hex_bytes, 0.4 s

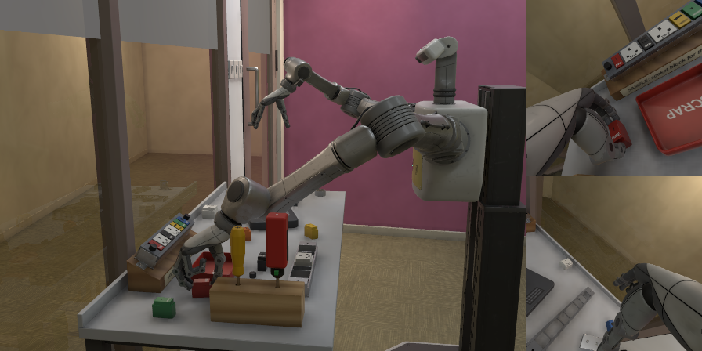R 29 231 2003, 0 100 0, -100 0 0, 104, tips 9 -10 133, 25 112 135, 7 113 135, -11 113 131. L -149 490 1133, 0 100 0, 100 0 2, 39, tips 14 -23 133, 25 -79 135, 6 -79 135, -11 -44 67. Base. Camera 1325, 0 21 98, 100 2 0

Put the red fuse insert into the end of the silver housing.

80080080080080080000080080080080080080080080080080080080080281F7AA800800800C277F784681E80C7F18098067EE80A8007F37CE800800800
